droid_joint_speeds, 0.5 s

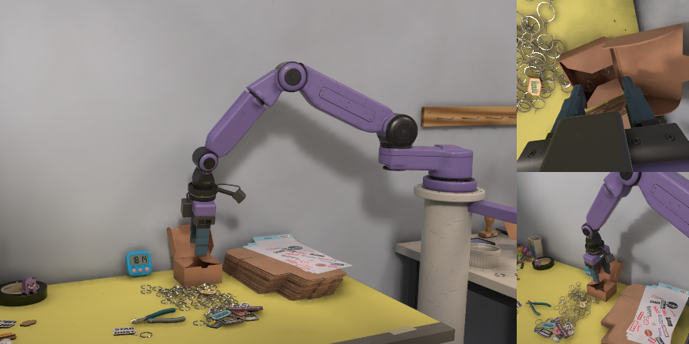R joints 27 -10 60 80 -20 39 10, 554 -238 91, -2 -22 -97, -18 -96 22, 53. Camera 1120 1184 497, -45 -88 -15, -89 45 2

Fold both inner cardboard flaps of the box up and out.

[-0.20, 0.26, -0.02, 0.03, 0.02, -0.04, 1.84, 1.00]
